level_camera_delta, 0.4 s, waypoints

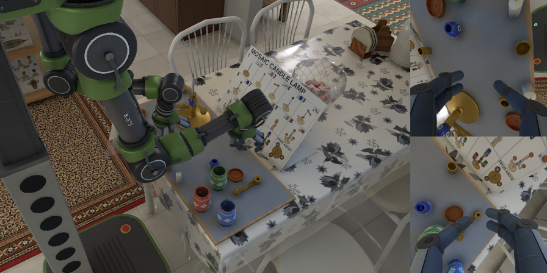R 183 957 879, 36 91 20, 93 -34 -11, 23, tips 0 -21 145, 12 20 147, -12 20 146. L -60 1018 975, 36 93 11, -90 38 -22, 49, tips 0 33 145, 12 -32 147, -12 -33 147. Base. Camera 1892, 2 72 69, 100 -3 0

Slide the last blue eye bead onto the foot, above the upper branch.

R509549471494555538499t500500500i500500500m500500500 L522509495487437516501t500500500i500500500m500499500 B500500500
